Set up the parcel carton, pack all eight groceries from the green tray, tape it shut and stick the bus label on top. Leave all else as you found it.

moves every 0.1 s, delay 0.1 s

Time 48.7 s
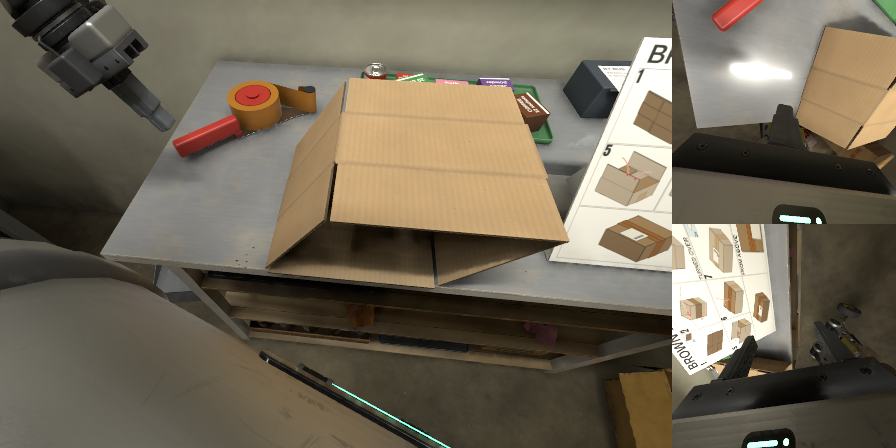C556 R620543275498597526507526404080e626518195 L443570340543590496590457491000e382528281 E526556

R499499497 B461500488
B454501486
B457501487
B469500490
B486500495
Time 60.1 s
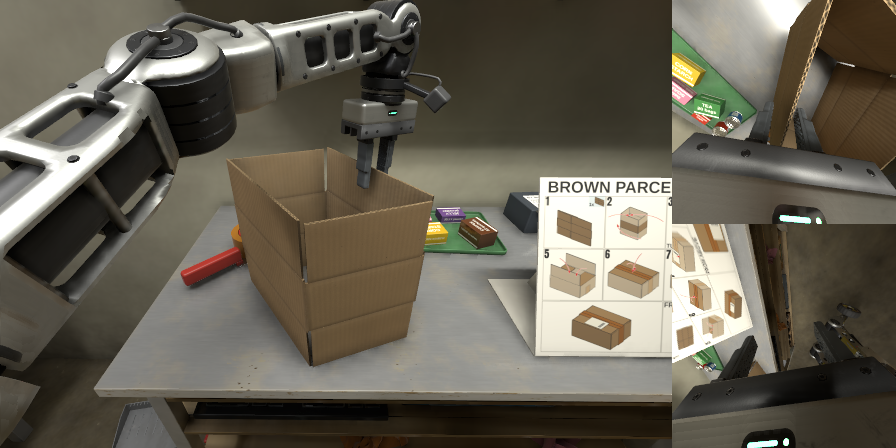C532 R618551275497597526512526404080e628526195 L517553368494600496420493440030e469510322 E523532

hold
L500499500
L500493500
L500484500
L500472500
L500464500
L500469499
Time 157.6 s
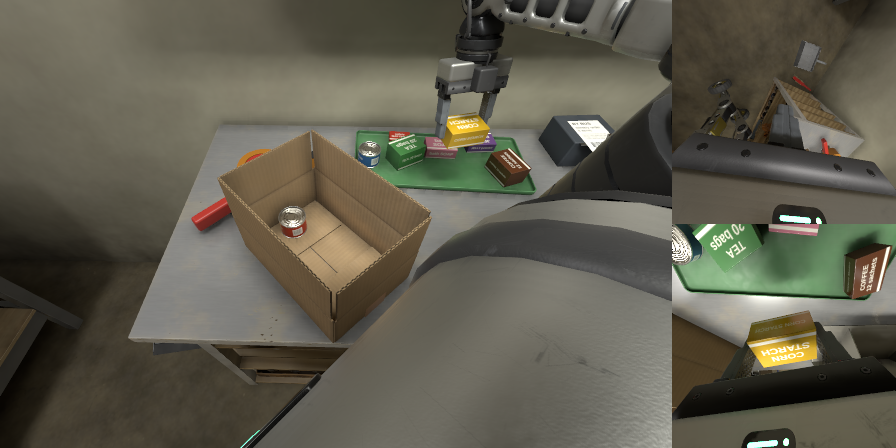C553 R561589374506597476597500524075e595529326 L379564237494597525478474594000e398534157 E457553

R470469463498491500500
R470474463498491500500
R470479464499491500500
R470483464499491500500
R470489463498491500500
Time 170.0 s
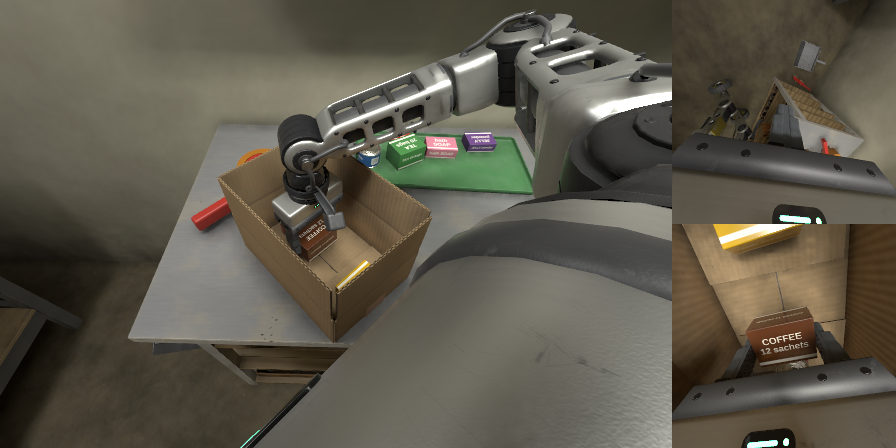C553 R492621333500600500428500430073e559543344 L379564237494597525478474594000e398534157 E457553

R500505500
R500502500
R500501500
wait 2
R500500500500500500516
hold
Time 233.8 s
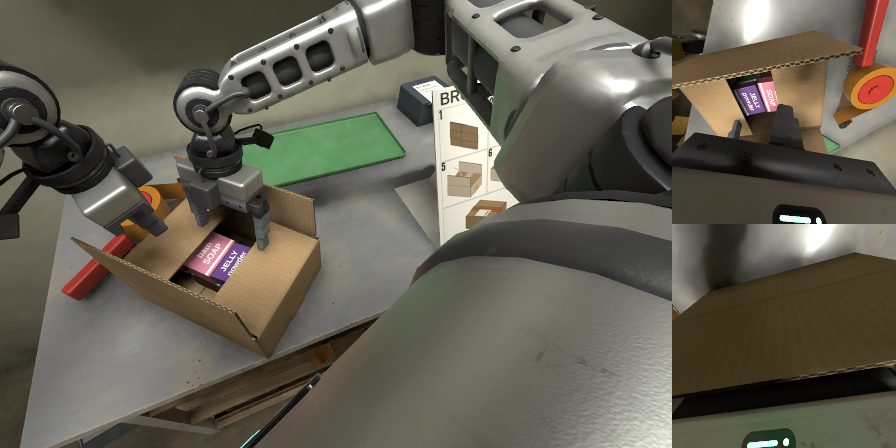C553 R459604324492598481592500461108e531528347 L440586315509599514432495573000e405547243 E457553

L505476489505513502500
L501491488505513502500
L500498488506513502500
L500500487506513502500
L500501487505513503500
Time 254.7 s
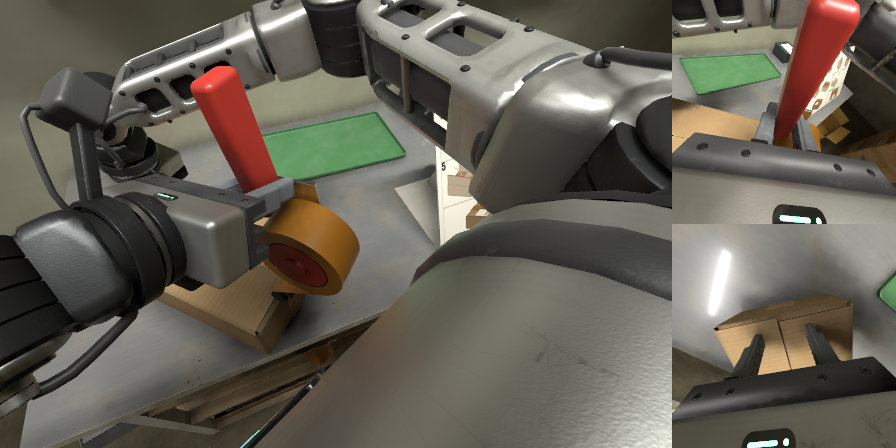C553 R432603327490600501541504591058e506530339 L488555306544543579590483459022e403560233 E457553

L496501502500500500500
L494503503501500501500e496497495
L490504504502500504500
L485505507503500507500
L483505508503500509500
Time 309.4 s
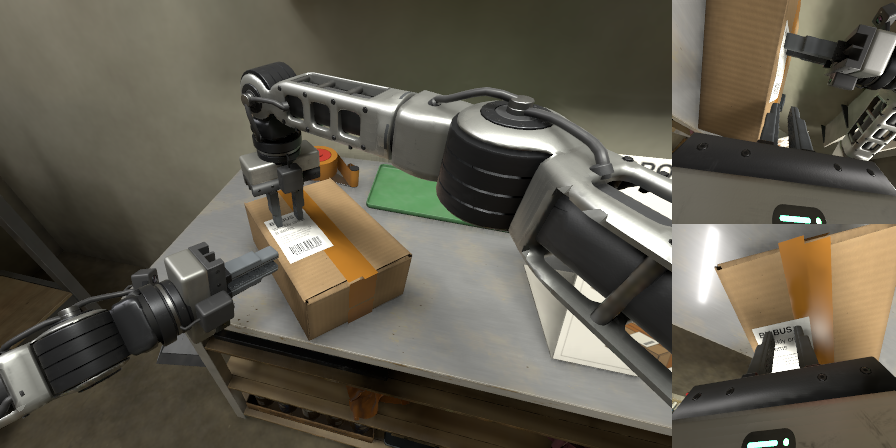C541 R481587354500600500586500551028e535531306 L480580325569517570513402511013e385571243 E498541

hold
R500501501
R500497500
R502492497
R505489493 L500500500
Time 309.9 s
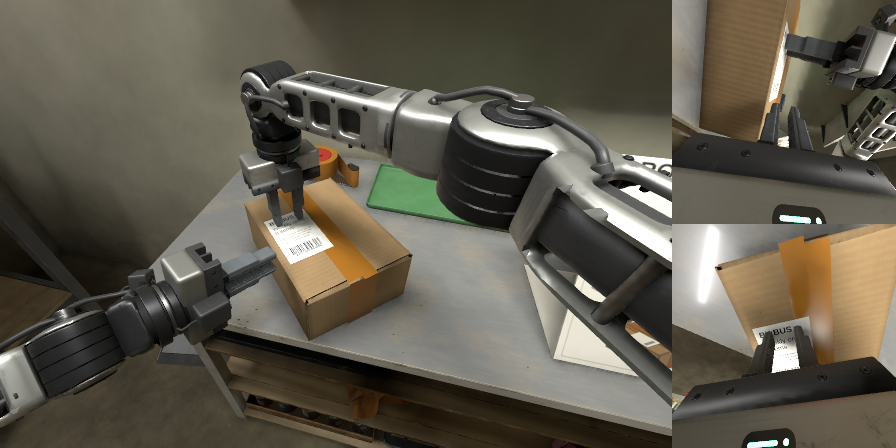C541 R481586353500600500586500551028e535531306 L480580325569517570513402511013e385570242 E498541

R509492487
R510498482
R509505484
R506510490
R503511495
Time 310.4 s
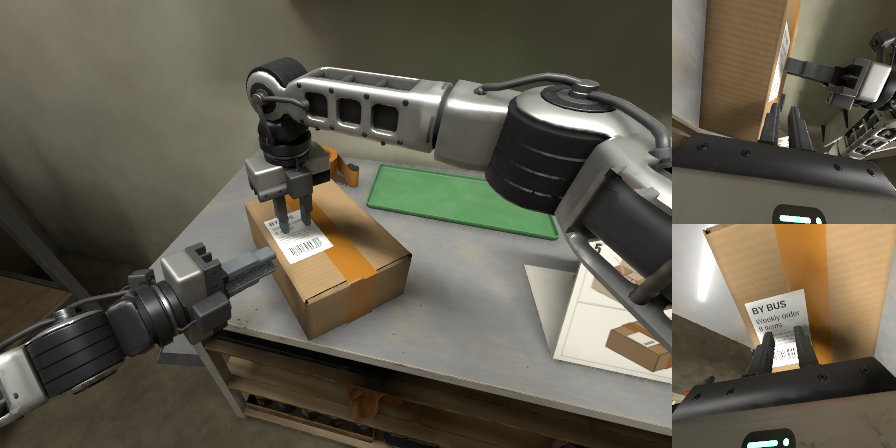C541 R486585346500600500586500551028e547529309 L480580325569517570513402511013e385570242 E498541

R501508499
R500504500
hold
R500501500
R500498499
R502492497
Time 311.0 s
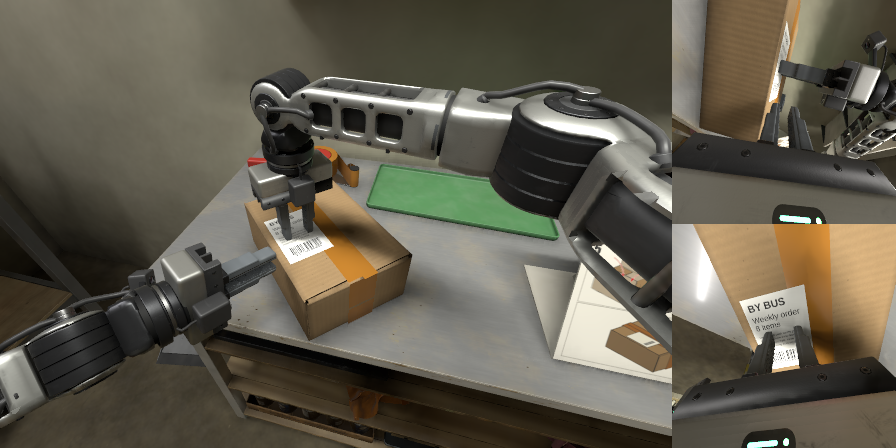C541 R486587345500600500586500551028e548530309 L480580325569517570513402511013e385570242 E498541

R504488493
R508492487
R511499482
R509505485
R506510490
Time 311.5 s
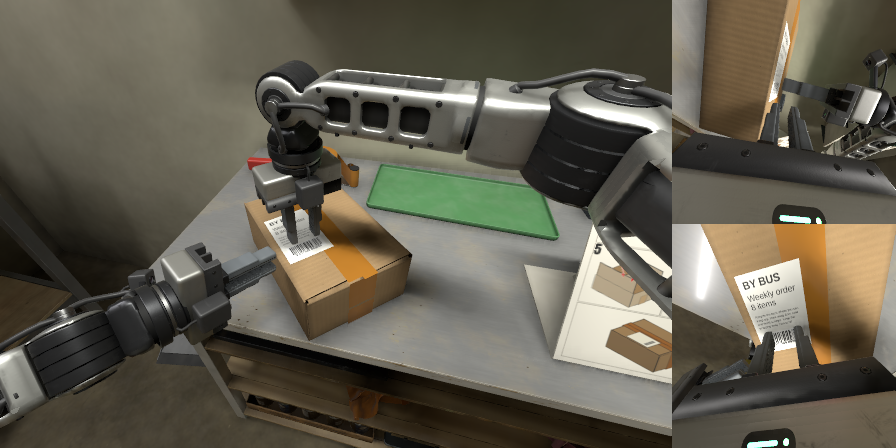C541 R490584339500600500586500551028e555528309 L480580325569517570513402511013e385570242 E498541

R503511495
R501508499
R500504500
hold
hold
R503495500 L495497500
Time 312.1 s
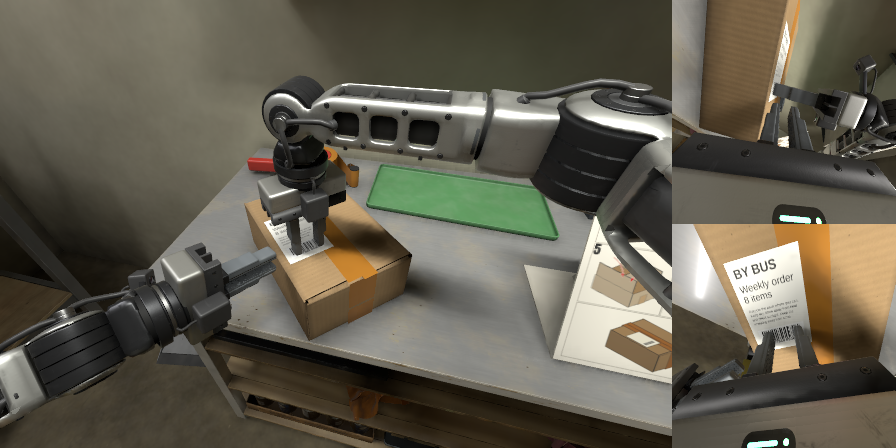C541 R491587337500600500586500551028e558530310 L480580325569517570513402511013e385570242 E498541

R506485500500500500532 L489492500500500500540
R510468501 L481486499500500500540
R514457501 L475482499500500500535
R516452500 L472481499
R516453500 L473481499
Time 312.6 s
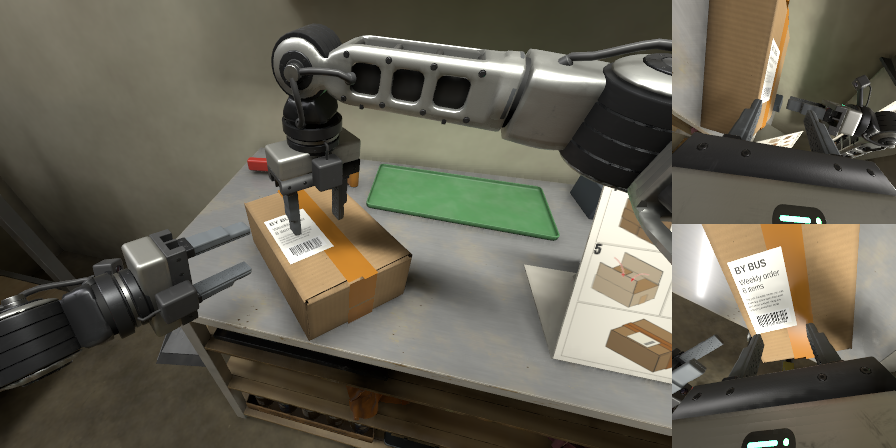C541 R496572338500600500586500551060e562524309 L471573324569517570513402512059e379560239 E498541

R512463500 L479484499
R507476500 L487490500
R503489500 L494495501
hold
hold
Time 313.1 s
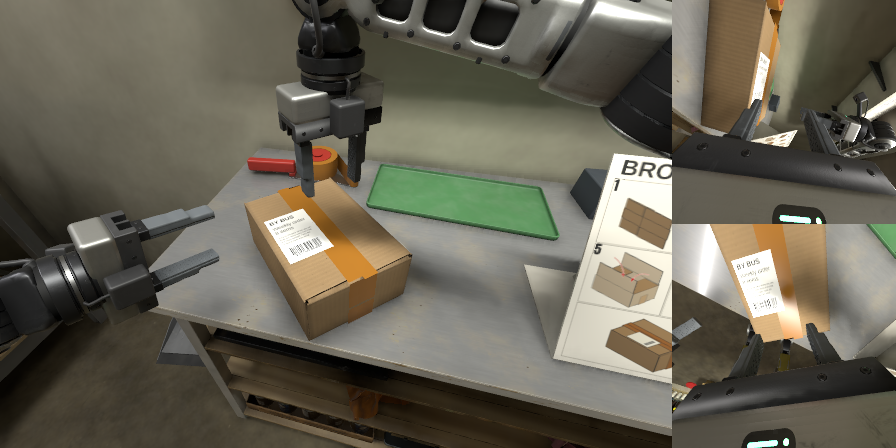C541 R501558337500600500586500551060e566515307 L462567324569517570513402511059e374547234 E498541

hold
hold
L499501500
hold
hold
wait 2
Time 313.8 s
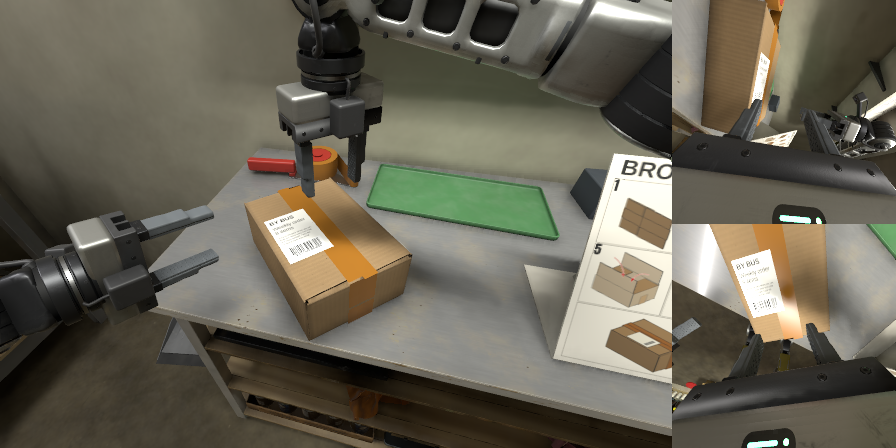C541 R501558338500600500586500551060e565515307 L462567324569517570513402511059e374547234 E498541

hold
hold
hold
hold
hold
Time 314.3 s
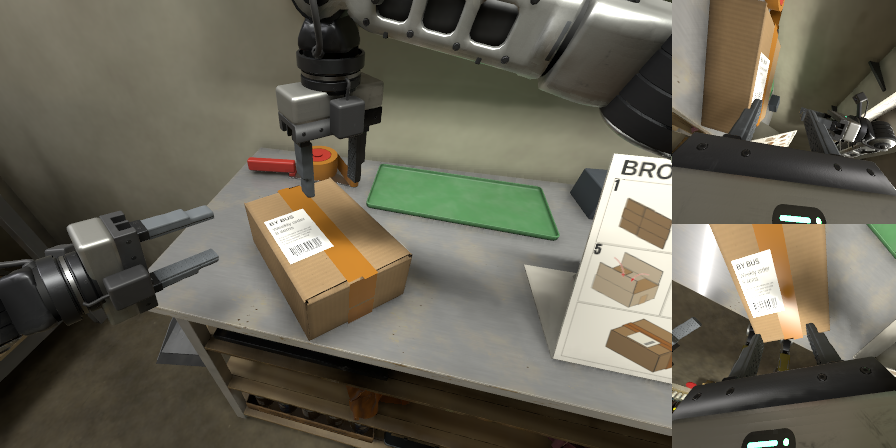C541 R501558338500600500586500551060e565516307 L462567324569517570513402511059e374547234 E498541

done
